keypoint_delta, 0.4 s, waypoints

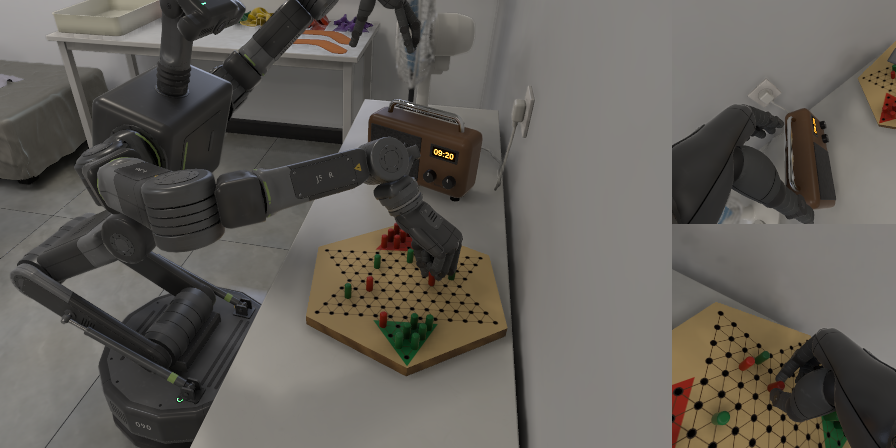R 167 576 682, 0 100 0, 89 0 -46, 1, tips 15 34 124, 16 56 125, 6 44 72, -10 40 63, -21 39 57. L 92 295 1053, 0 100 0, -96 0 29, 96, tips 15 12 123, 21 -106 124, 4 -106 125, -13 -107 122, -28 -104 102. Base. Camera 625, 0 57 82, 100 0 0

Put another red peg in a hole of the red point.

R500469502504499498496499503t501511497i502488496m500500495r500501495l500501496 L500500500 B500500500
